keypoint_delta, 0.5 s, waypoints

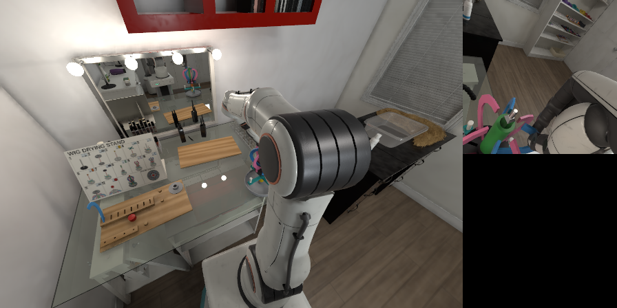R 168 499 508, 10 99 3, 93 -9 -35, 0, tips 22 57 176, 24 77 177, 9 64 89, -15 61 79, -31 60 72. Base. Camera 802, 0 69 72, 100 0 0

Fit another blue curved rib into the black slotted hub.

R500509500t505528488i504473487m500500500r500501500l501500500 B500500500
